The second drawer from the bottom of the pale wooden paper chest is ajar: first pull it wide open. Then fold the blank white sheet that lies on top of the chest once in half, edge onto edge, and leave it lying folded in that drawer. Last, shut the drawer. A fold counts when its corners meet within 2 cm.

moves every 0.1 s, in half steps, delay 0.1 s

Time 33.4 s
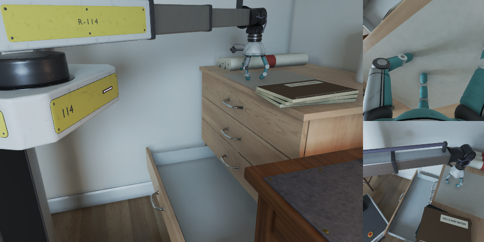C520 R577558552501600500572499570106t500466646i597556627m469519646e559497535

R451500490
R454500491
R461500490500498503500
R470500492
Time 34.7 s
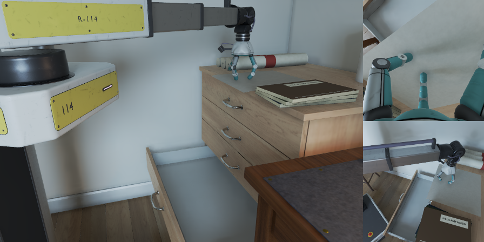C520 R563557549500600500570500572106t500466646i597556627m469518647e546495531

hold
hold
hold
R495500496504498495500
R487500492508498487500
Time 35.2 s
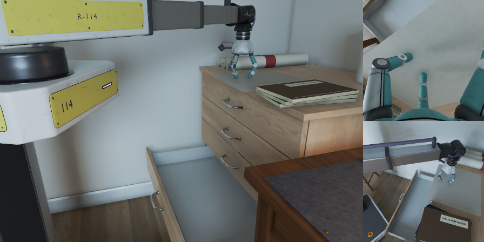C520 R563556549500600500570500572106t500466646i597556627m469518647e547494531

R478496489512498479500
R475494488513498474500
R471490486515496472500
R470486485515496470500
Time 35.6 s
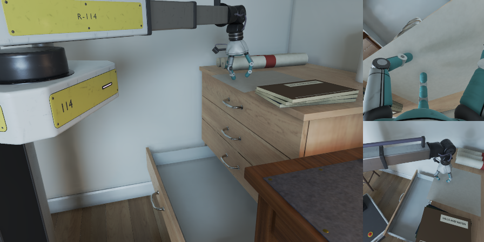C520 R560555547515599508567484572106t500466646i597556627m469518647e536494525

R468480486515498470500
R468476486515498470500
R471472486515496470500
R470468485515496470500
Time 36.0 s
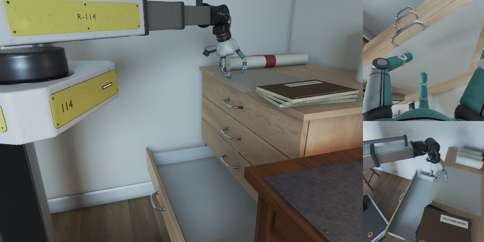C520 R554551545534592519560463571106t500466646i597556627m469518647e519494515

R470464485516498467500
R468462486516498467500
R469458487514498468500
R471454486514498468500
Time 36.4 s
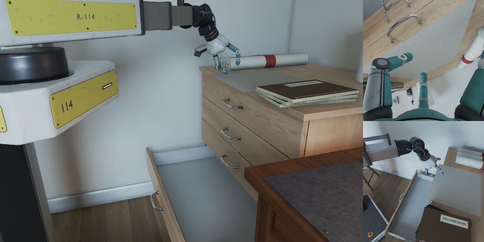C520 R548543542553579529548443567106t500466646i597556627m469518647e503494505

R471450486514498468500
R471448486515498470500
R475452488513498474500
R478458489510498476500
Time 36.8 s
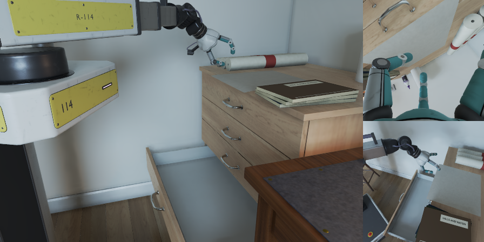C520 R543534540567565536535429562106t500466646i597556627m469518647e489494497

R484466491506498481500
R488474494505500487500
R495484496
hold
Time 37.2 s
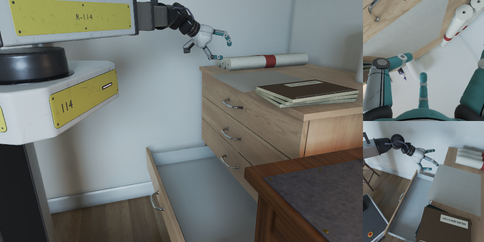C520 R540526538575552541524422557106t500466646i597556627m469518647e481494492

R500498500
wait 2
R500504500
R500514500e499516498
R500528500e499530498
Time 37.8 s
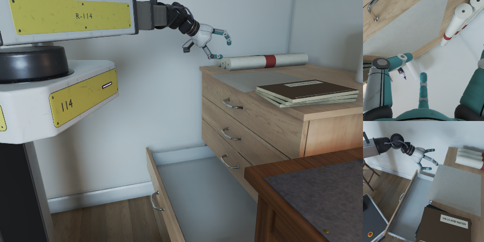C520 R540526538575552540524422557106t500466646i597556627m469518647e481494492

R500542500e502540499
R500554500e503546500
R500558500e503548500
R502556499e503548500
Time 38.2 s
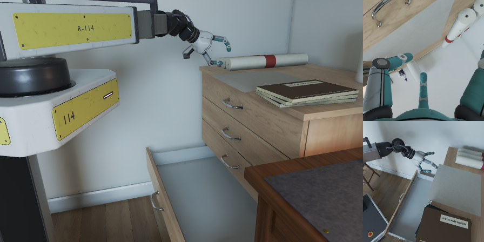C520 R540534538575553540524422557106t500466646i597556627m469518647e481501492

R502554499e502548499
R500554500502500496500e502548499
R500552500e500548500
R499554498e500548500
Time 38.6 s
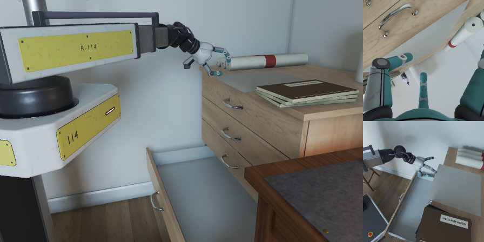C520 R540544538574554540525422558106t500466646i597556627m469518647e481511492

R499552498e500548500
R500552500e500548500
R500544500e499548498
R500532500e498538497
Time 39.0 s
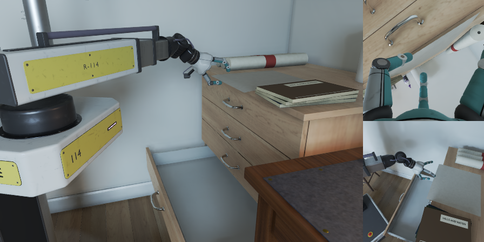C520 R540553538574553540525422558106t500466646i597556627m469518647e481521492

hold
hold
hold
hold
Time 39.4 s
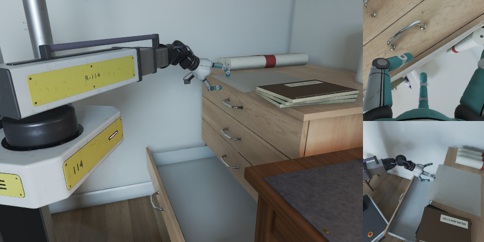C520 R540558538575552541523421557106t500466646i597556627m469518647e481526492

hold
R507500503
R513500505
R523502508
R527500510
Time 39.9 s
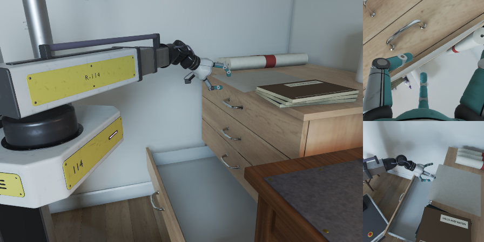C520 R541558539575552541524421557106t500466646i597556627m469518647e482526492

R527500510
R523500508
R519500506
R513500505
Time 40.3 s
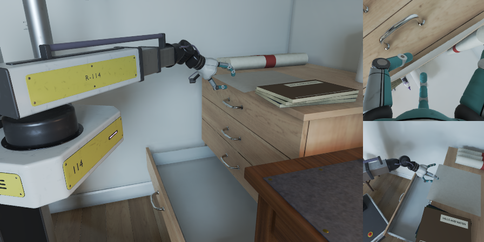C520 R546558541575552541524421557106t500466646i597556627m469518647e487526495

R507500503
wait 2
Rt500504501m504498500
Rt500502502m502499501
Rm502499501
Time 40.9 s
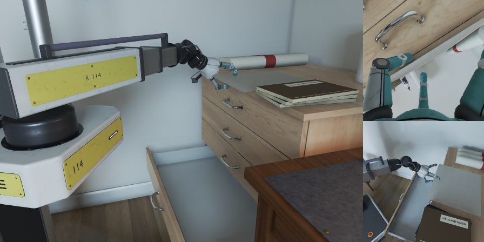C520 R548558541575552541524421557105t500467646i597556627m469518647e488526496

Rt500502502m502499501
Rt500502502
Rm502499501
Rt500502502m502499501
Rm502499501
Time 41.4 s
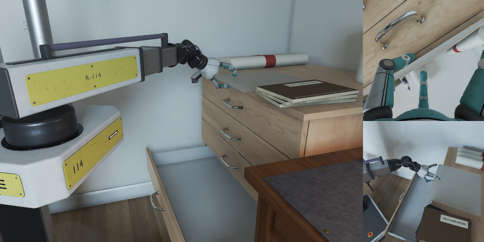C520 R548558541575552540524421557100t500470650i597556627m473516649e488526496

Rt500503501m502499501
Rt500505500m502498501
Rt500506500m502498501
Rt500506499m503498500
Rt500506499m504498500
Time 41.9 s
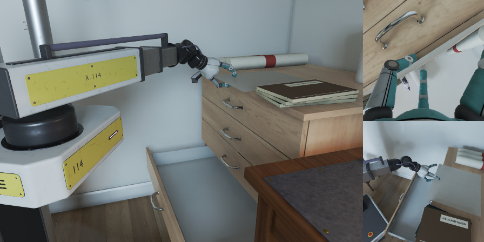C520 R548558541575552540524421557094t500476650i597556627m475514650e488526496

Rt500507499m504498500
Rt500506499m504498500
Rt500506498m504498499
Rt500507498m505498499
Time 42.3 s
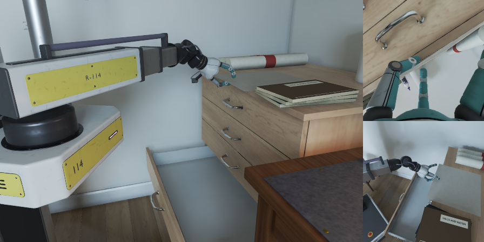C520 R548558541575552540524421557086t500484649i597556627m479512650e488526496

Rt500507498m505497499
Rt500506499
Rt500503499m504497499
Rm505497499
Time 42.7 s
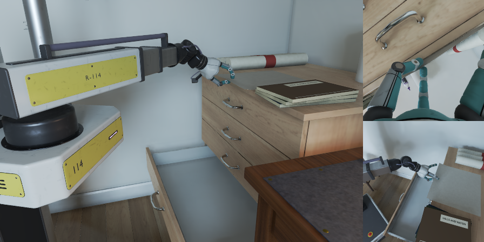C520 R548558541575552540524421557077t500491647i597556627m484509649e488526496

Rm505498499
Rm505498498
Rm505497498
Rm505497498
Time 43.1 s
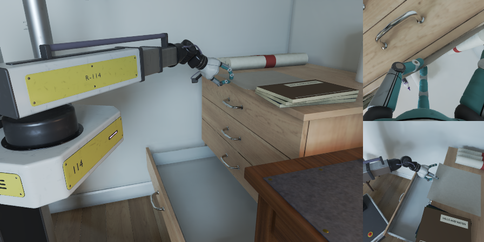C520 R548558541575552540524421557073t500492646i597556627m490506647e488526496

hold
Rm503498499
hold
hold
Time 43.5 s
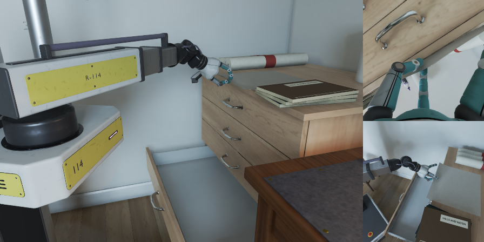C520 R548558541575552540524421557072t500491647i597556627m492505647e488526496

R500496500
R500488500e502488499
R500476500e502474499
R500464500e502464499
R500454500e499458498
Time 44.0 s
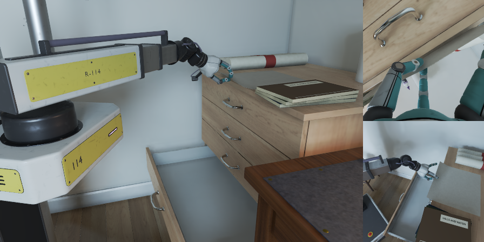C520 R548555541575552541524421557072t500491647i597556627m492505647e488524495

R500444500e498454497
R500442500e498452497
R500444500e498452497
R502444499e499452498
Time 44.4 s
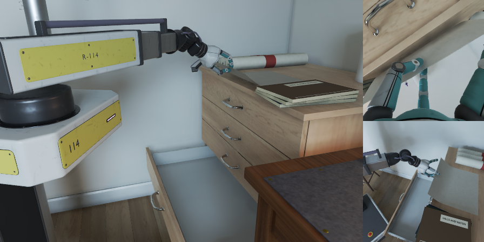C520 R548546541576551541523421557072t500491647i597556627m492505647e488515495

R500446500e499452498
R499444498e499452498
R500446500e499452498
R500448500e502452499
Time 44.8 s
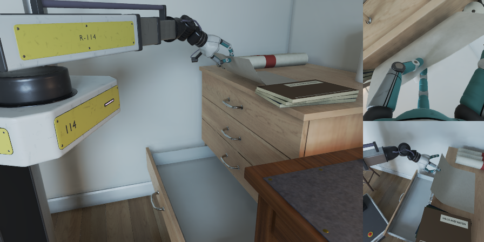C520 R548534541576550541522420556072t500491647i597556627m492505647e488505495

R500448500e502452499
R500446500e499452498
R500448500e500452500
R500448500e500452500
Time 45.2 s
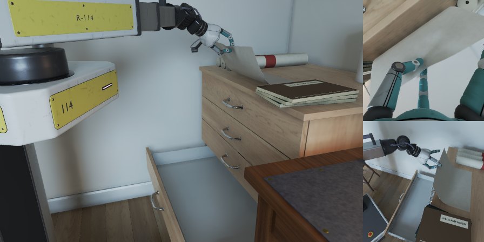C520 R548524541576550541522421556072t500491647i597556627m492505647e488495495

R500446500e499452498
R500446497e499452498
R500446500e499452498
R500450500e500452500
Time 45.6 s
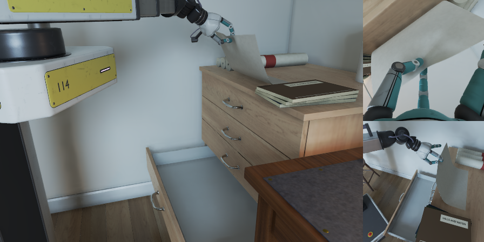C520 R548516541576551541522421556072t500491647i597556627m492505647e488485495

R500456500e503452500
R500466500e503458500
R500478500e503474500
R500492500e500490500
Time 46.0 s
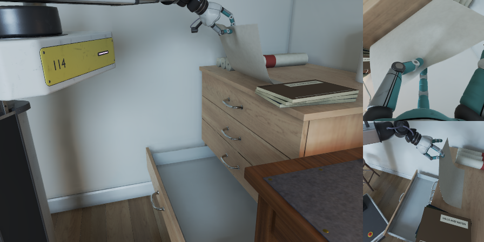C520 R548506541575552541524421557072t500491647i597556627m492505647e488475496

Re502498499
hold
hold
hold
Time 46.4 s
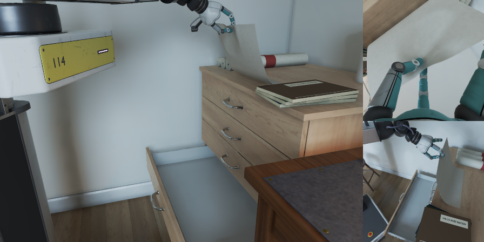C520 R548506541575552541524421557072t500491647i597556627m492505647e488474496

R490510497497500507500
R481520494496500512500
R471532491494498519500
R466540490493498525500
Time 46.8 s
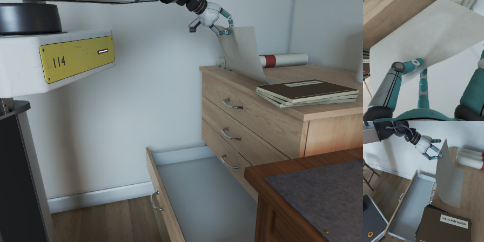C520 R546509541572556540528424558072t500491647i597556627m492505647e488474495

R459546487492500530500
R456546487491500533500
R454546486491500533500
R456544487490500534500
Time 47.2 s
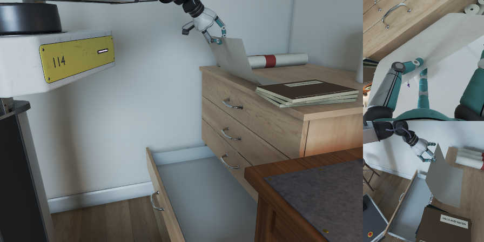C520 R537518538559572537542434562072t500491647i597556627m492505647e487474495

R460542489490500534500
R467538491490500534500
R473534492491500533500
R475530493491500533500
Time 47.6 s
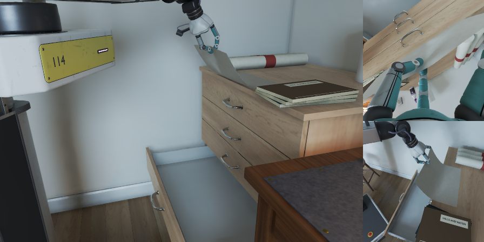C520 R529527536541586531556450566072t500491647i597556627m492505647e489474496

R475528493491500533500
R478524493490500531500
R481518494491500529500
R482512495493500525500
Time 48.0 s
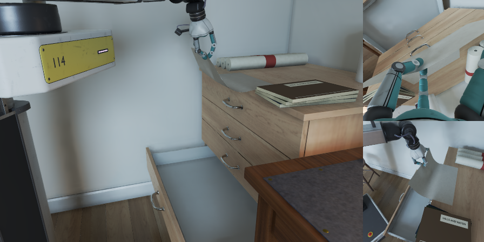C520 R523532534521595525565467569072t500491647i597556627m492505647e496474498

R485506496495500521500
R490504497496500515500
hold
hold
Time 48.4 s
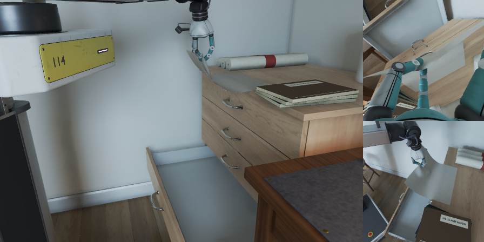C520 R520533533508597522568478570072t500491647i597556627m492505647e500474500

hold
hold
hold
hold
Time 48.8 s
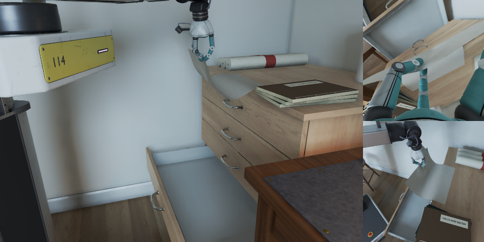C520 R520534533508597522568479570072t500491647i597556627m492505647e501474500

hold
hold
hold
hold
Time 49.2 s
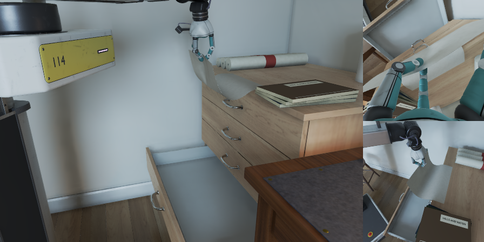C520 R520534533508597522568479570072t500491647i597556627m492505647e501474500

hold
hold
hold
hold
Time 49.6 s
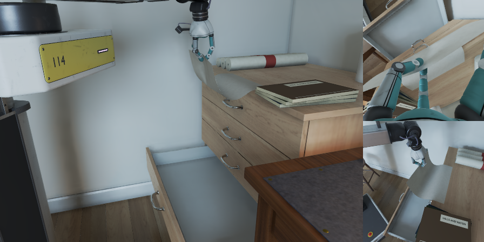C520 R520534533508597522568479570072t500491647i597556627m492505647e501474500

R512502504498500504500
R529502509499500508500
R548502516496500512500
R559502517496500515500
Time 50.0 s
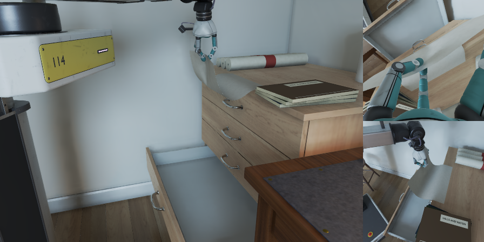C520 R523534534506598521569481570072t500491647i597556627m492505647e504474501

R565502520497500517500
R568500521495500518500
R561500518496500515500
R551498518496500512500
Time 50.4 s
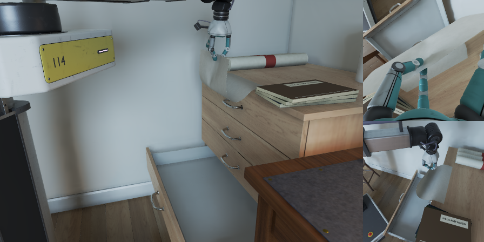C520 R537534538493598518570492571072t500491647i597556627m492505647e522474508

R540498511497500510500
R527498508497500507500
R515500504498500504500
hold
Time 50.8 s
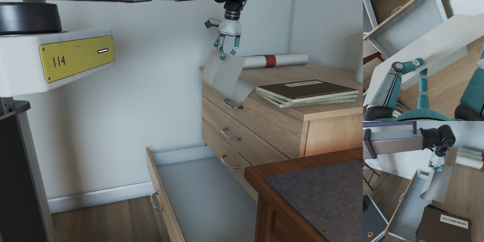C520 R544534541487598516571498571072t500491647i597556627m492505647e534474513

hold
hold
R500498500
R500488500e500488497
R500472500e500472497
